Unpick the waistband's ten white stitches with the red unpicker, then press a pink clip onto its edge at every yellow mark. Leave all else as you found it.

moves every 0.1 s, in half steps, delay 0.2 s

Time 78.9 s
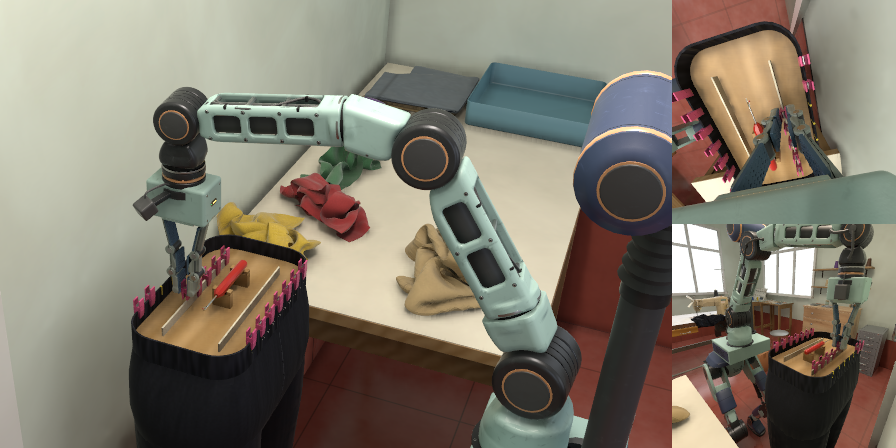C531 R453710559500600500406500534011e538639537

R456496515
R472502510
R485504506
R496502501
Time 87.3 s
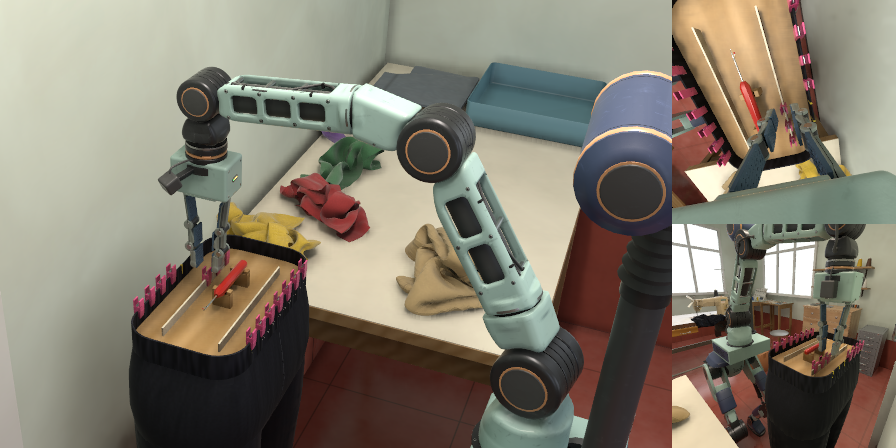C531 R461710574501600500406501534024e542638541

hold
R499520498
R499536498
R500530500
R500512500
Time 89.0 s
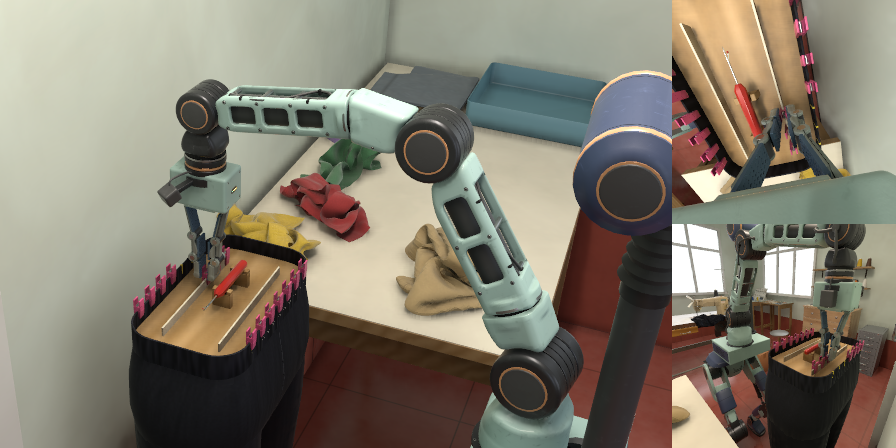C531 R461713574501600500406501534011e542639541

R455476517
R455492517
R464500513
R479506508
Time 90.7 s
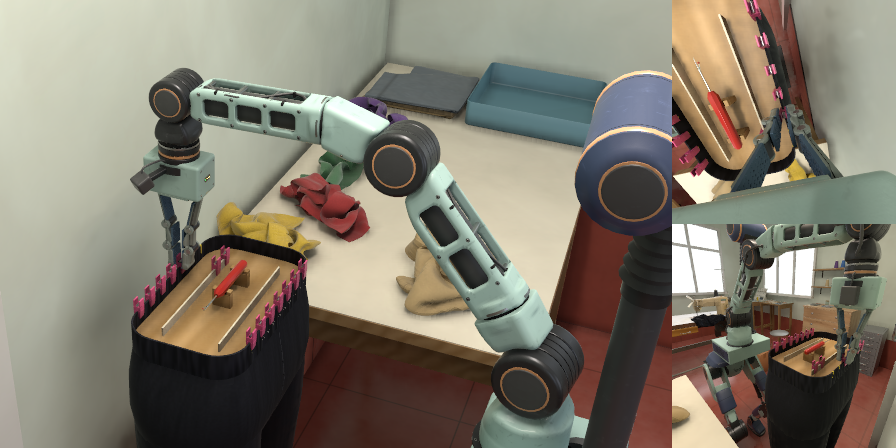C531 R450713578500600500406500534011e532647546

hold
hold
R500494500500500500513
hold
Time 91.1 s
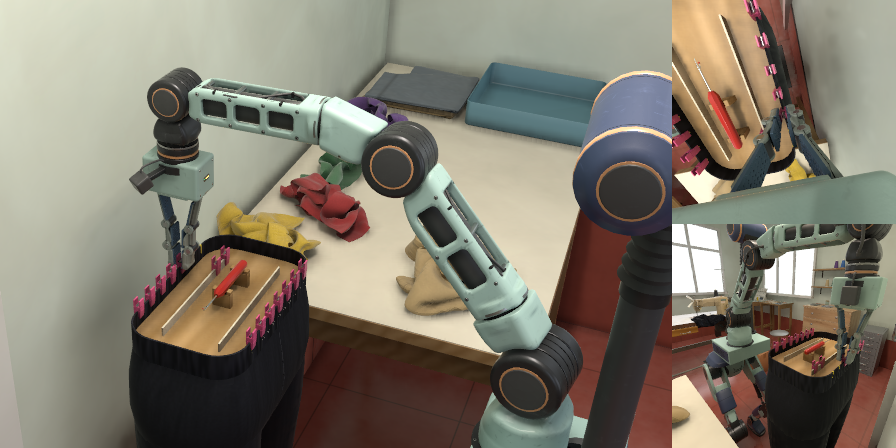C531 R450713578501600500406501534011e531648546

hold
hold
hold
hold
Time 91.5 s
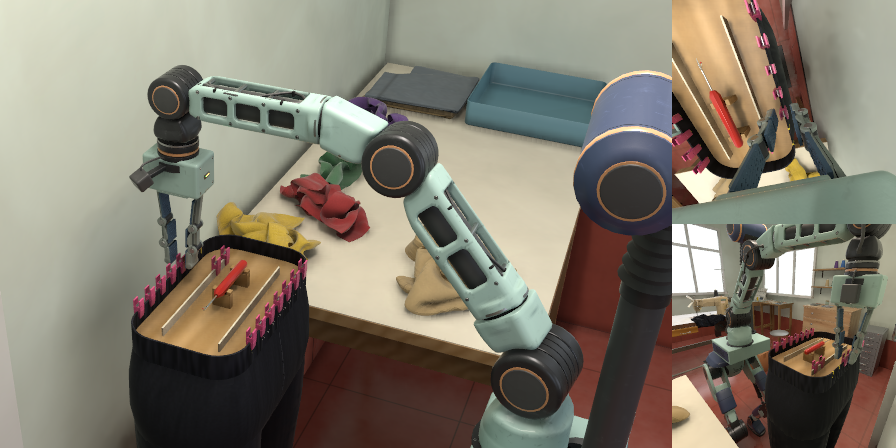C531 R450712578501600500406501534024e531648546

R501492504
R504476513
R526474519
R562488520
R573502514
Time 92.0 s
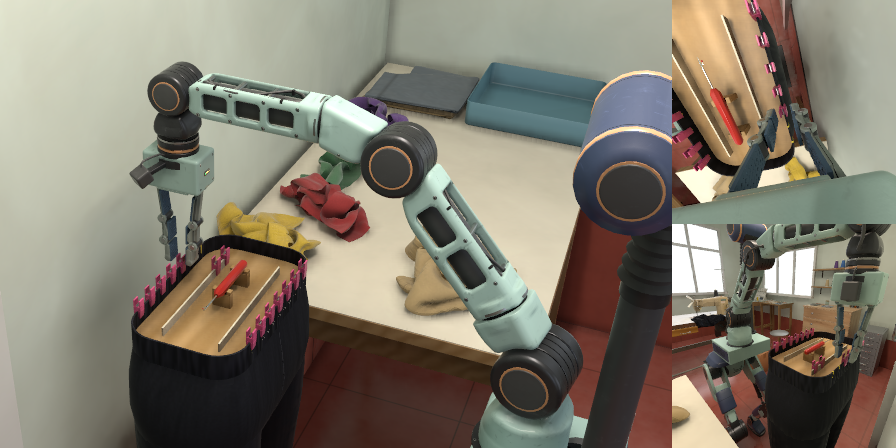C531 R452708580501600500406501534024e532647547

R554516507
R525514499
R510508499
hold
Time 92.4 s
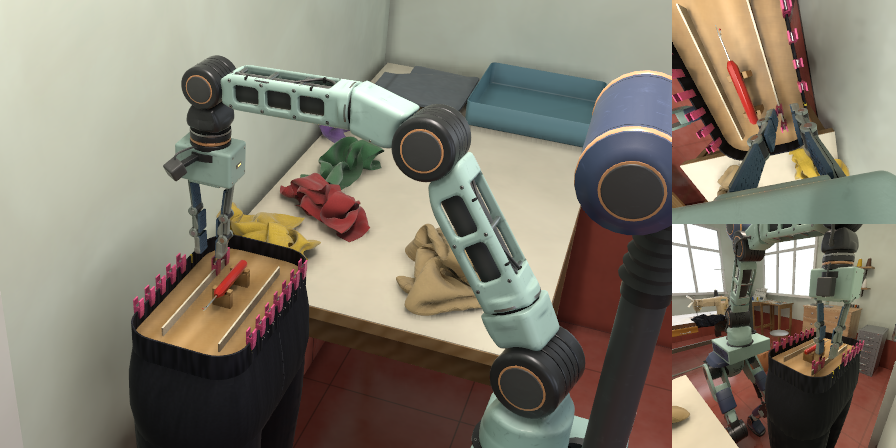C531 R463710582500600500406501534024e543639545

R500500500
hold
hold
R500518500
R500534500
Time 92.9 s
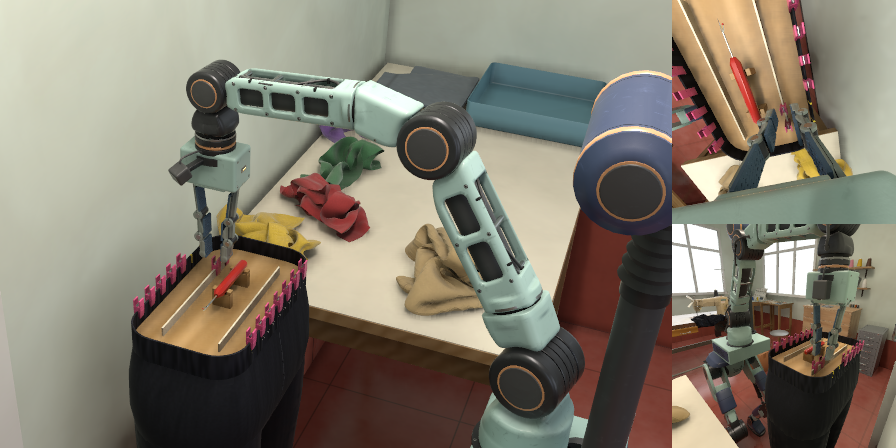C531 R464710582501600500406501534024e543639545

R500530500
R500514500
hold
hold
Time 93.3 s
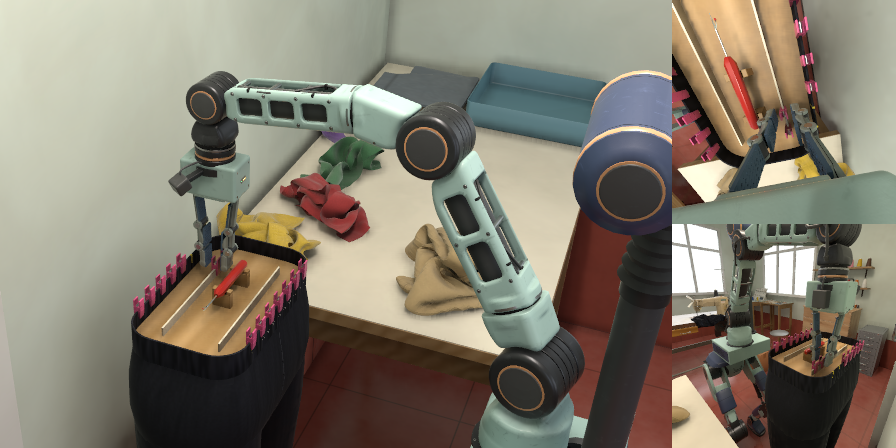C531 R464715582501600500406501534024e543639545

R500500500502500499476
hold
hold
hold
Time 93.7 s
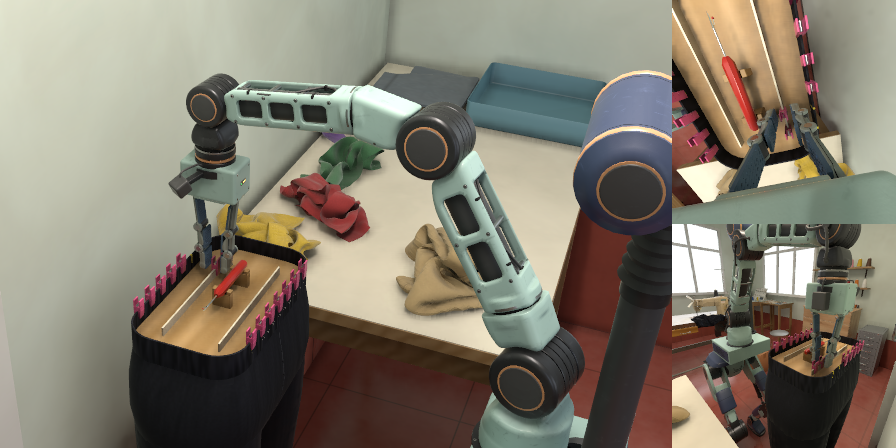C531 R464716582501600500406501534019e543639545

R500496500
R500482500
R496466501
R479462508
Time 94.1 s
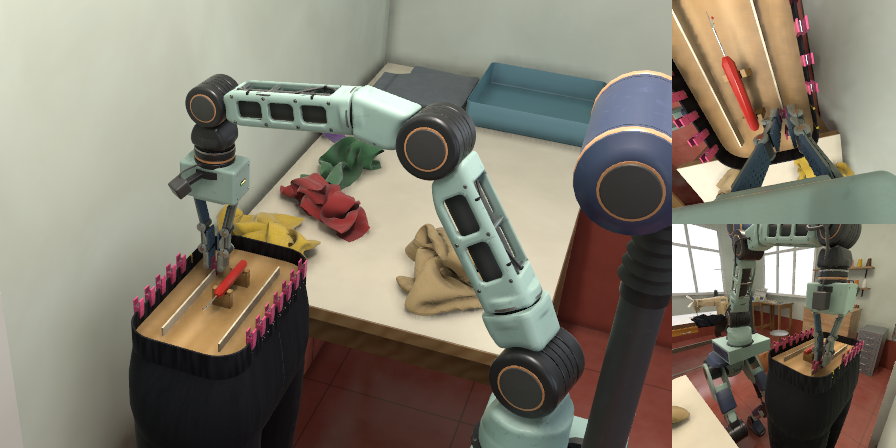C531 R464714582501600500406501534011e543639544

R461470516
R453486518
R456496515
R472504510
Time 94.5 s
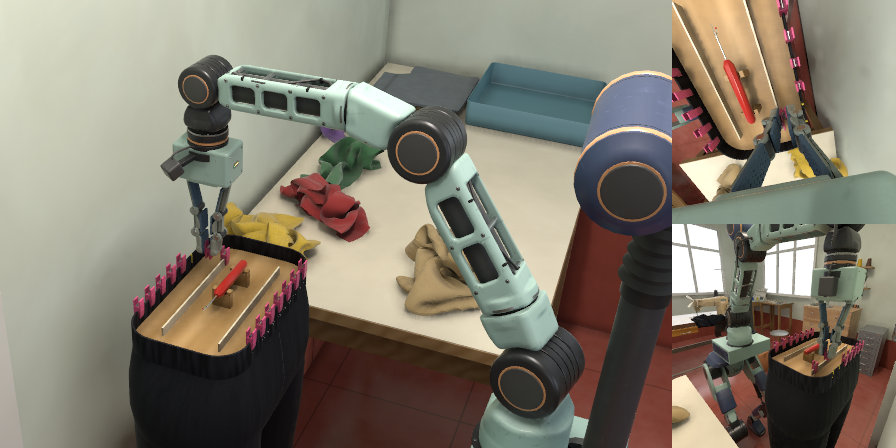C531 R457707585501600500406501534011e536645547

R485506506
hold
hold
hold
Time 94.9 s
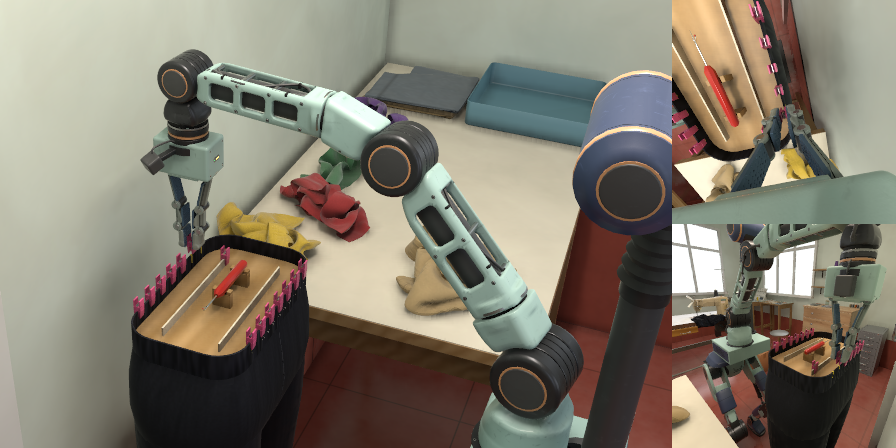C531 R453708586501600501406501534011e531649549

R499512498
R499526498
R499530498498500501500
R500524500
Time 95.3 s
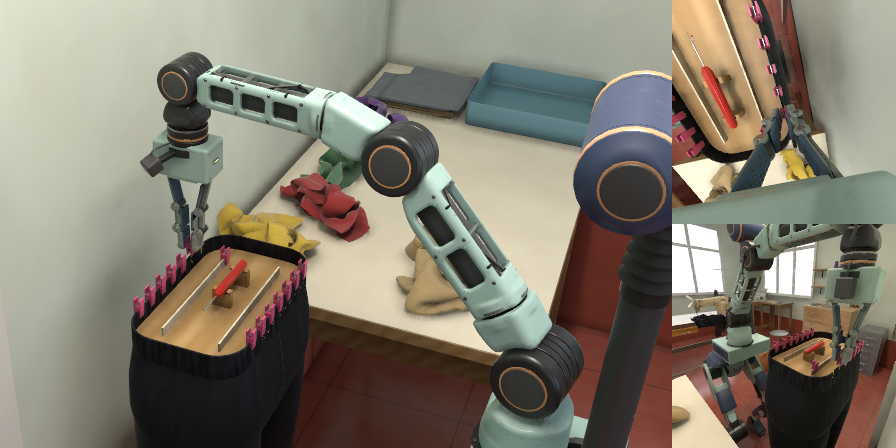C531 R453711586501600501406501534011e532649549

R500516500
R500518500
R500508500
R500498500
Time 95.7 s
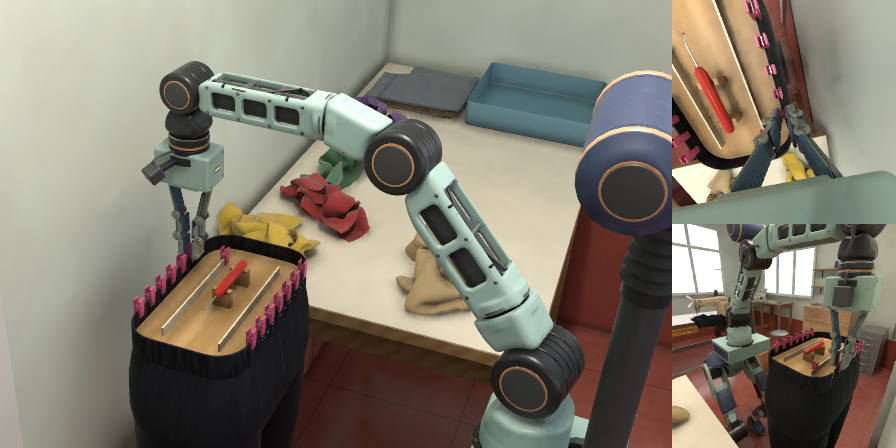C531 R453713586500600500406500534011e532648549

R500496500
hold
hold
R500496500500502500513
hold
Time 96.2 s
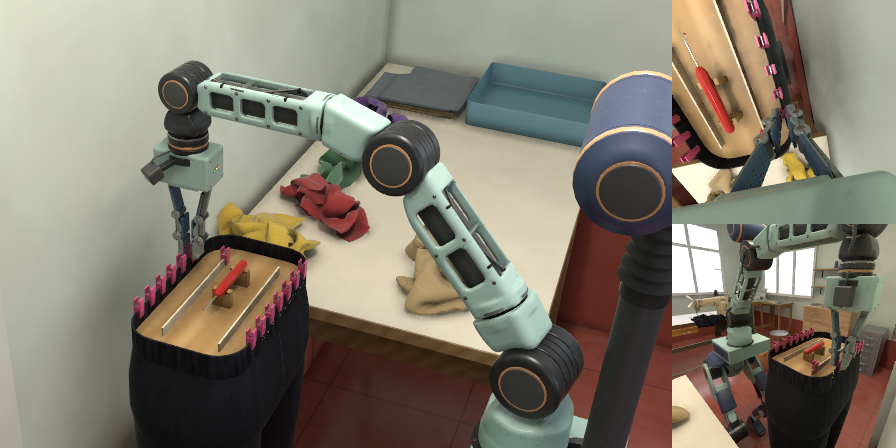C531 R453713586501600500406501534011e532648549

hold
hold
hold
hold
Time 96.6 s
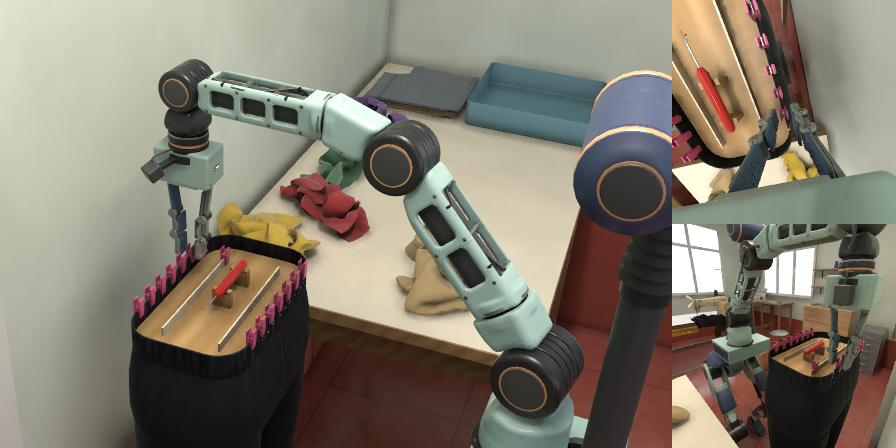C531 R453712586501600500406501534024e532648549

R501490504
R504474513
R526472519
R562488520
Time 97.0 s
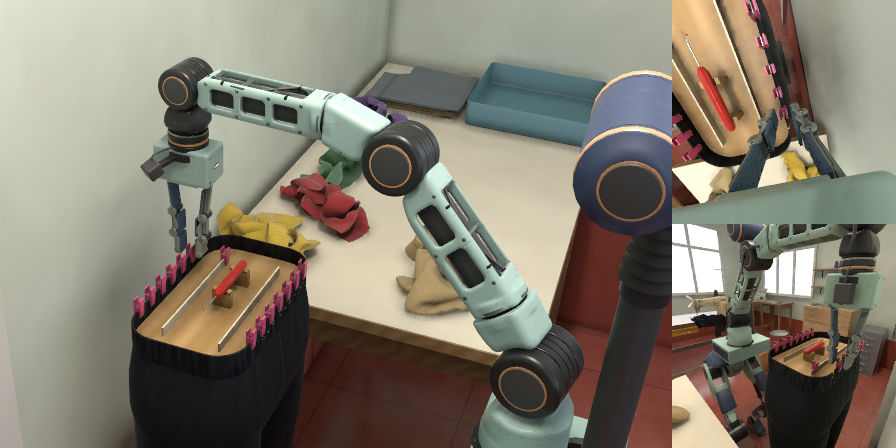C531 R453709588501600500406501534024e532649549

R575504514
R556516507
R527514500
hold
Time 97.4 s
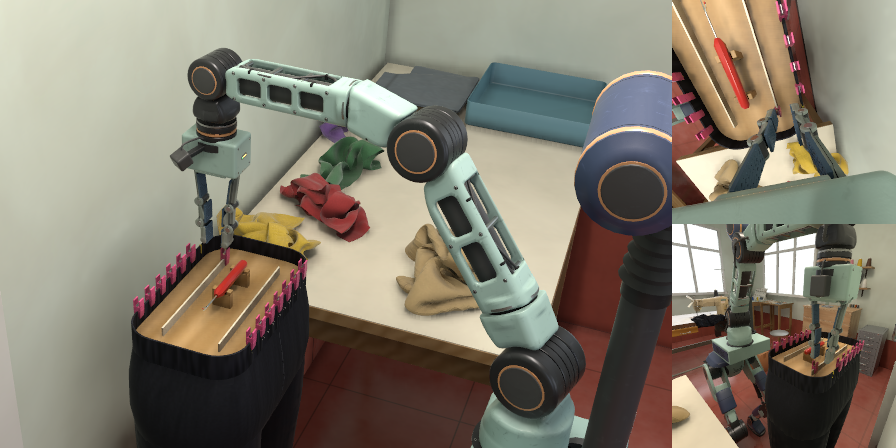C531 R465709590500600500406500534024e542641547

hold
hold
hold
hold
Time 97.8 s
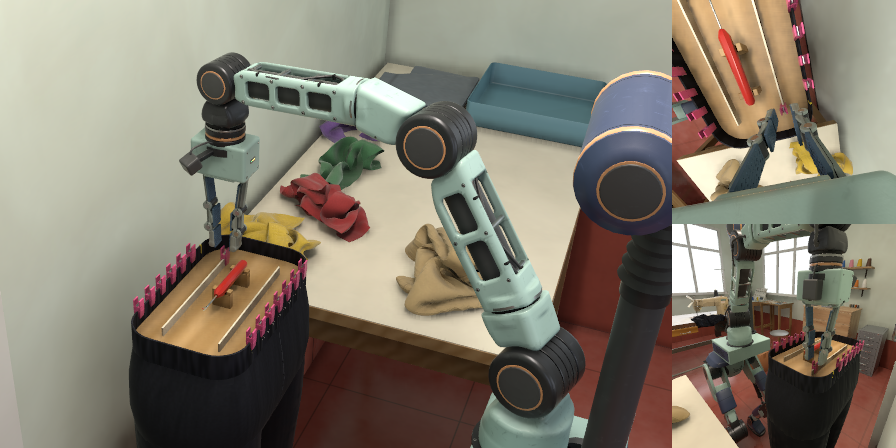C531 R467710590501600500406501534024e543640547

R500520500e506500507
R500536500
R502530499
R499514498
hold
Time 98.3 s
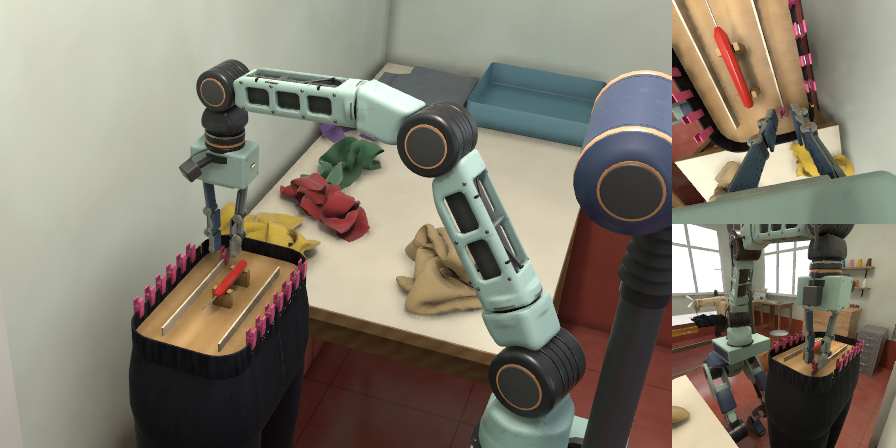C531 R467715590501600500406501535024e544640548

hold
R500500500500498500476
hold
hold
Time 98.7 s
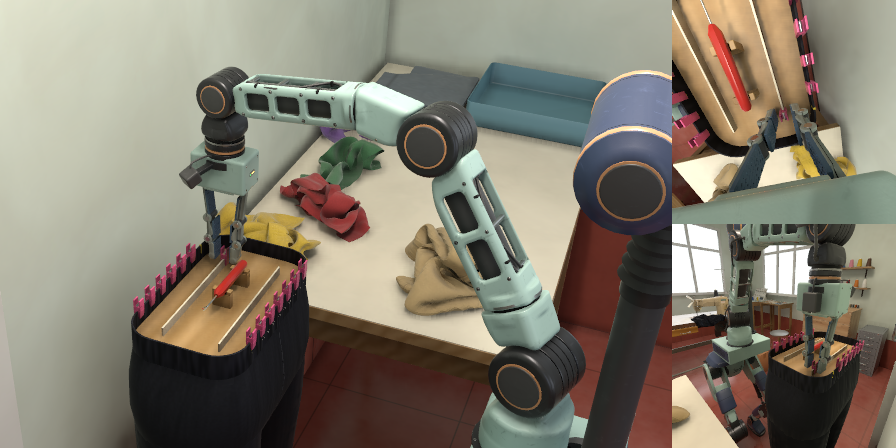C531 R467716590501600500406501534024e544640548

hold
hold
hold
R500496500
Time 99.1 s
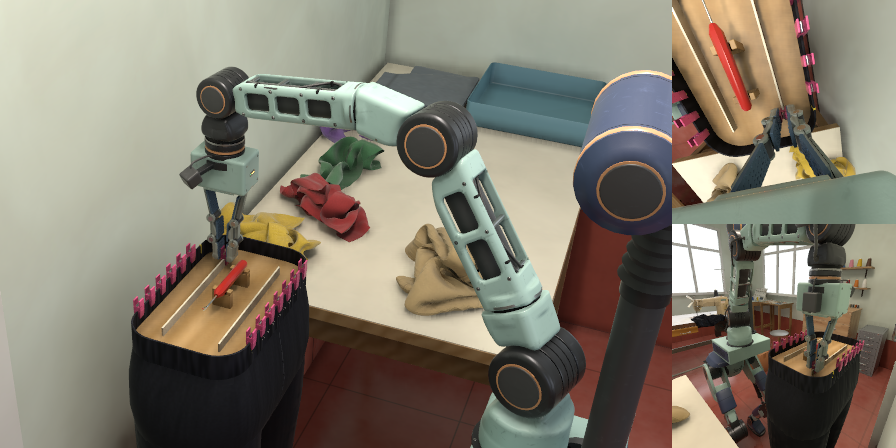C531 R467716590501600500406501534011e544640548

R500482500
R496466501
R479462508
R461468516
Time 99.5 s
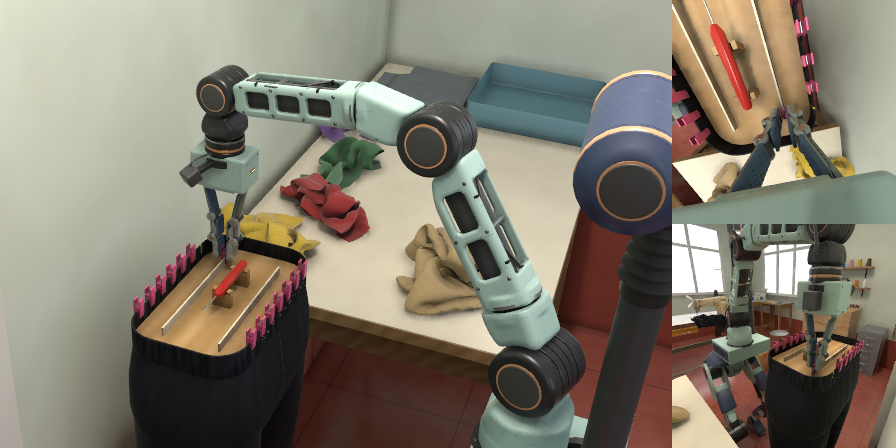C531 R467713590501600500406501534011e543640548

R453484518
R457496517
R470504511
R487506506
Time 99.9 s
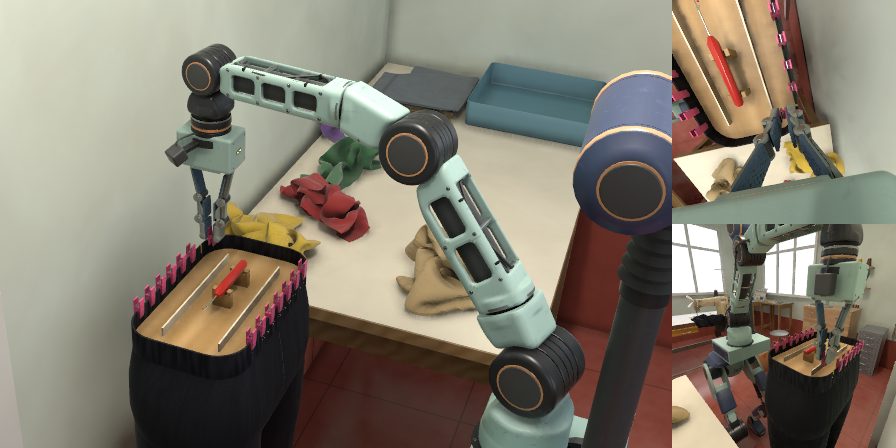C531 R457707593501600499406501534011e534649552

R496502501
hold
R500502500
hold
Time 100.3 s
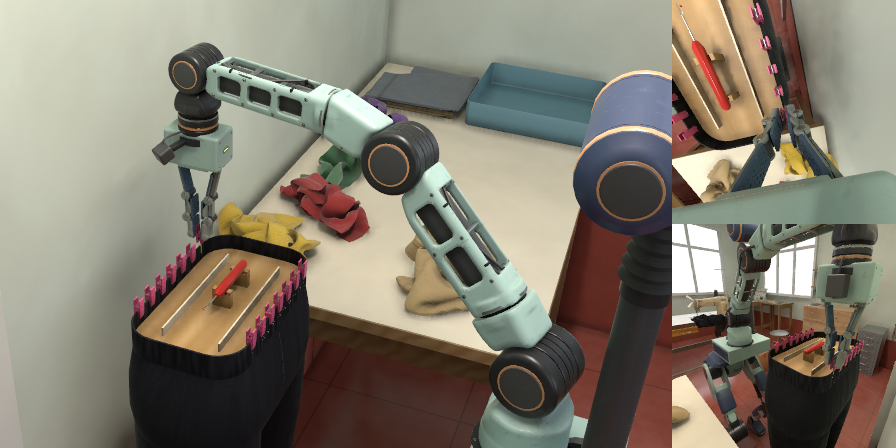C531 R456708594501600500406501534011e532650553

R500502500
R500512500
R500524500
R500528500
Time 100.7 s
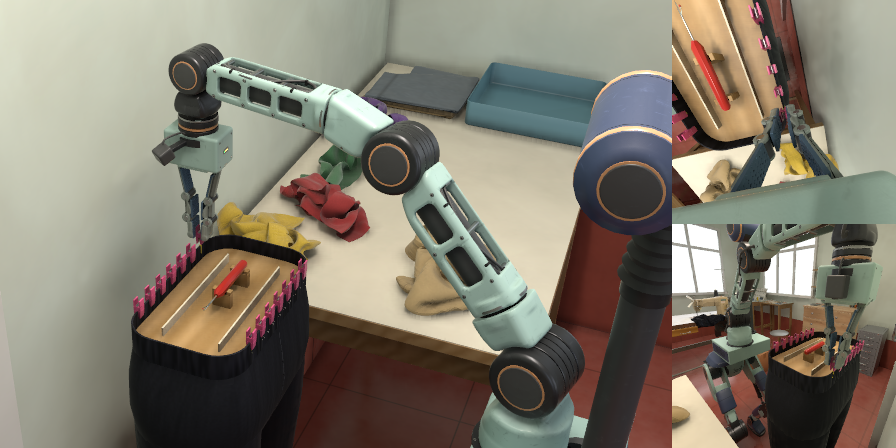C531 R456709594501600500406501534011e532650553

R500524500
R500518500
R500518500
R500508500
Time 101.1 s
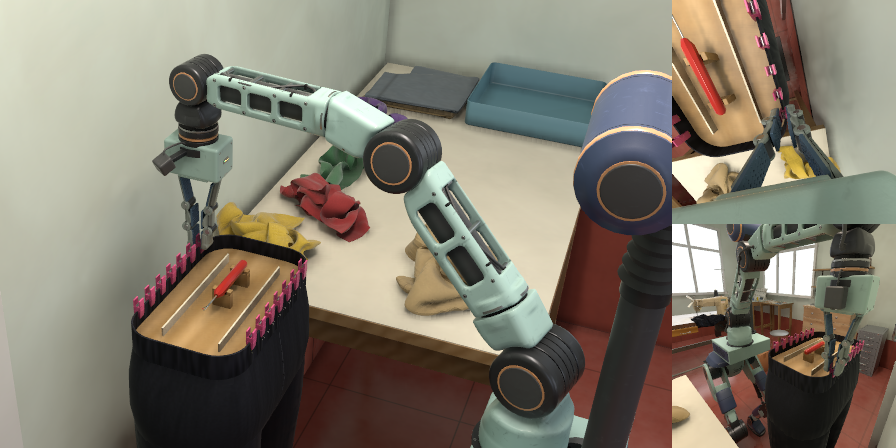C531 R456713594500600500406500534011e533649553

R500498500
R500496500
hold
hold
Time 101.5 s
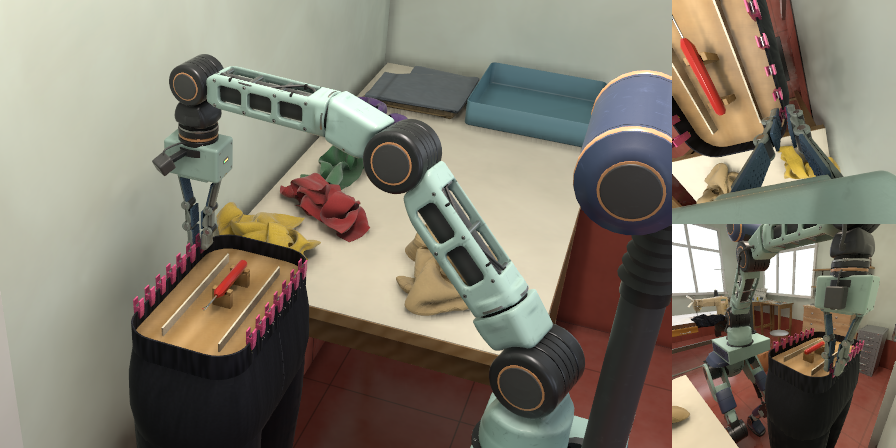C531 R456713594501600500406501534011e533650553

R500496500500500500513
hold
hold
hold
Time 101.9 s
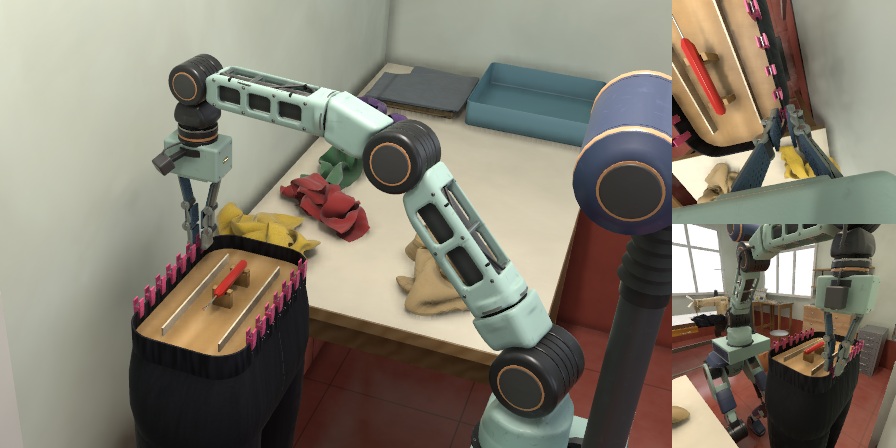C531 R456712594501600500406501534019e533650553

R502490499
R506470498
R517450493500500500536
R530438487
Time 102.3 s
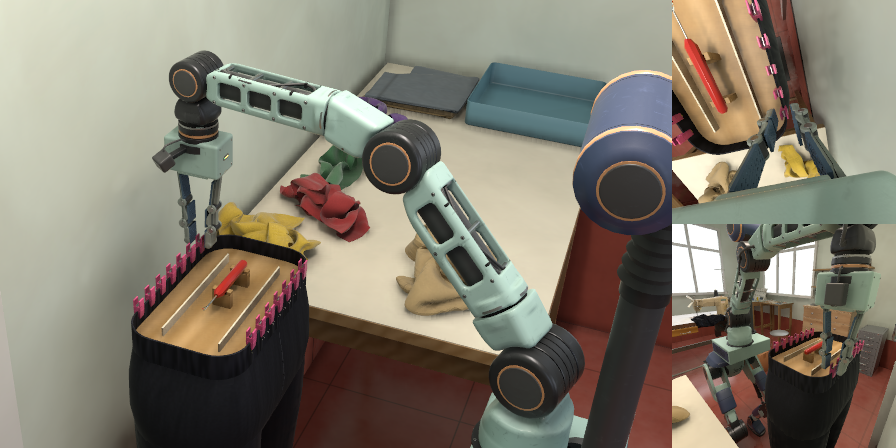C531 R456709594501600500406501534024e533650552

R549432482
R566430477
R576436474
R572448475
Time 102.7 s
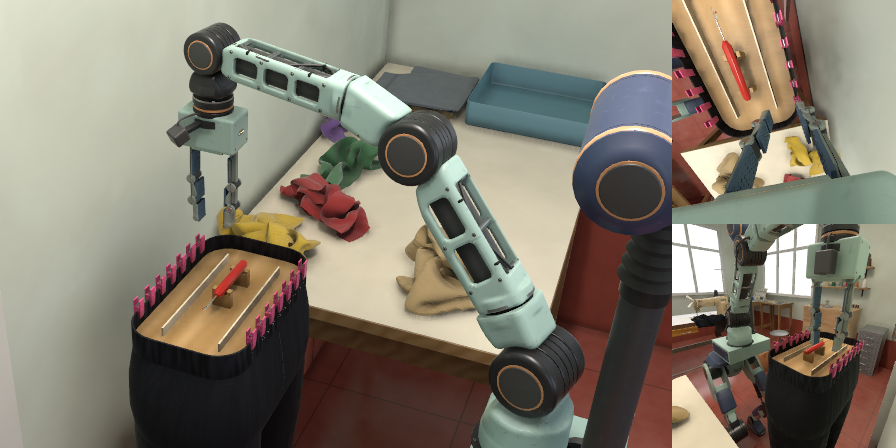C531 R466695590501600500406501534055e541642548

R551466481
R524486491
hold
hold
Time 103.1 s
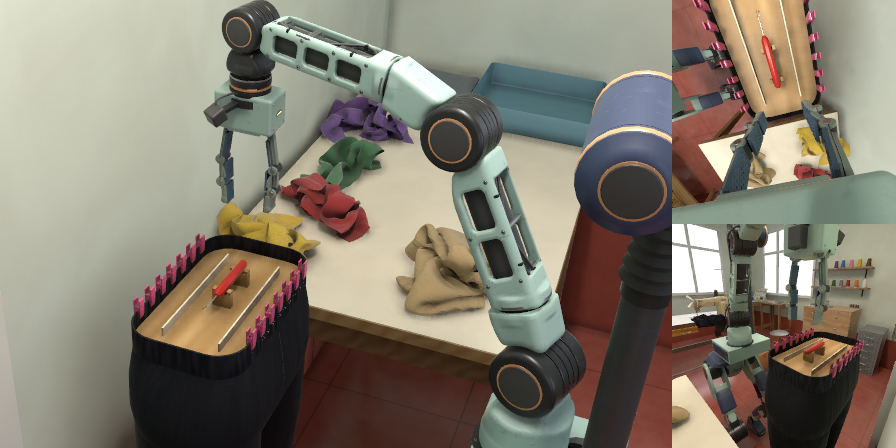C531 R477687586500600500406501534060e551634542

hold
hold
hold
hold
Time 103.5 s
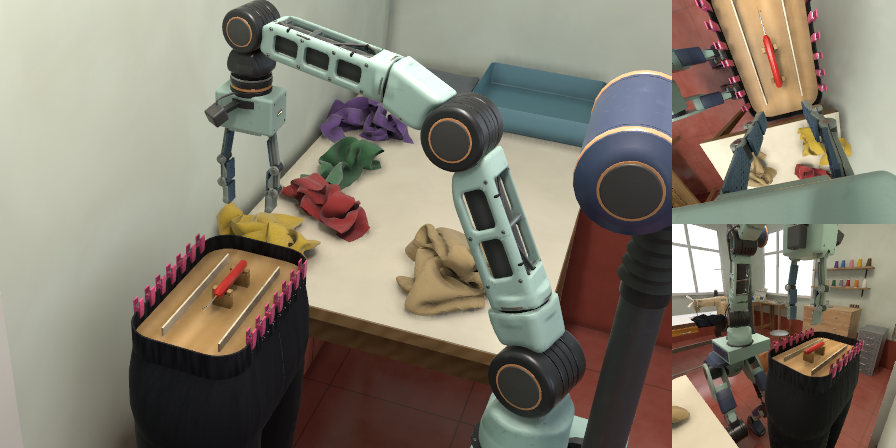C531 R477687586501600500406501534060e551634543

hold
hold
hold
hold
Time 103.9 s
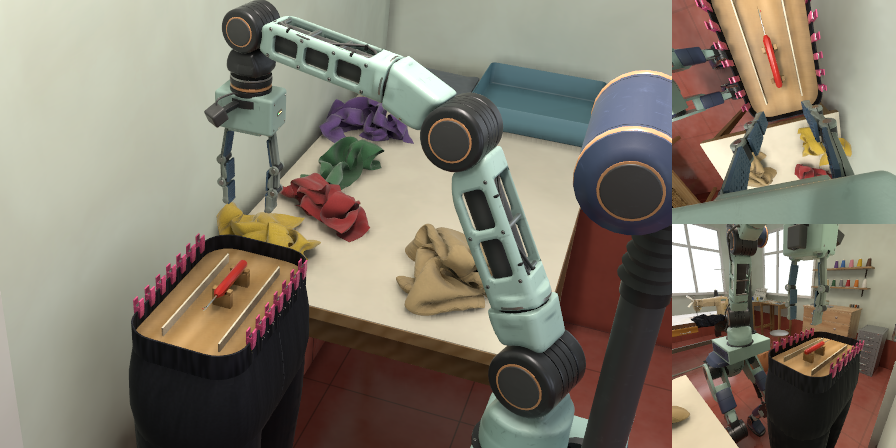C531 R477687586501600500406501534060e551635543

hold
hold
hold
hold
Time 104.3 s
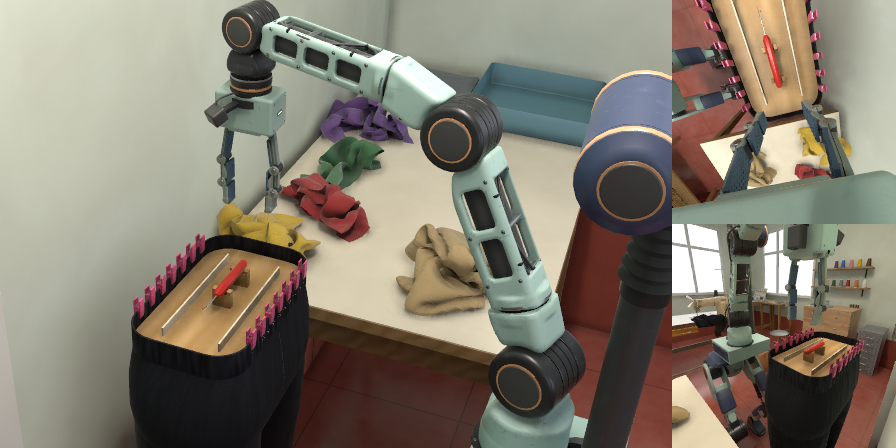C531 R477687586501600500406501534060e551635543

done
